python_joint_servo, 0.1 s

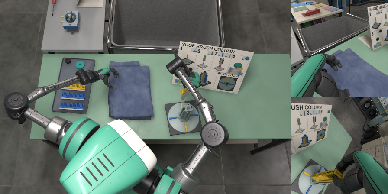R joints 118 13 -107 77 89 -106 107, 519 -73 358, -18 -2 -98, 58 -81 -9, 10, tips 15 33 123, 22 58 125, 7 58 125, -10 43 56, -22 42 51. L joints 56 101 -74 125 81 -26 52, 410 316 192, 5 -51 -86, -97 -21 7, 58, tips 15 -10 124, 24 -84 125, 6 -83 125, -10 -40 66, -21 -39 59. Torso joints 330. Base. Camera -36 -137 1531, 32 17 -93, 50 -86 1
right.servo_j([2.062, 0.235, -1.860, 1.346, 1.560, -1.844, 1.871])
right.gripper.move(0.010)
right.move_thumb(0.015, 0.033, 0.123)
right.move_index(0.022, 0.058, 0.125)
right.move_middle(0.007, 0.058, 0.125)
right.move_ring(-0.010, 0.043, 0.056)
right.move_little(-0.022, 0.042, 0.051)
left.servo_j([0.976, 1.764, -1.292, 2.178, 1.418, -0.458, 0.899])
left.gripper.move(0.058)
left.move_thumb(0.015, -0.010, 0.124)
left.move_index(0.024, -0.084, 0.125)
left.move_middle(0.006, -0.083, 0.125)
left.move_ring(-0.010, -0.040, 0.066)
left.move_little(-0.021, -0.039, 0.059)
torso.move(0.330)
base.move(0.000, 0.000, 0.000)

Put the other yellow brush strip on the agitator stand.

right.servo_j([2.110, 0.256, -1.947, 1.426, 1.557, -1.794, 1.853])
right.gripper.move(0.000)
right.move_thumb(0.017, 0.058, 0.113)
right.move_index(0.021, 0.046, 0.120)
right.move_middle(0.006, 0.045, 0.119)
right.move_ring(-0.010, 0.042, 0.056)
left.servo_j([0.944, 1.835, -1.330, 2.154, 1.374, -0.445, 0.858])
left.move_thumb(0.015, -0.009, 0.124)
left.move_middle(0.006, -0.084, 0.125)
torso.move(0.329)
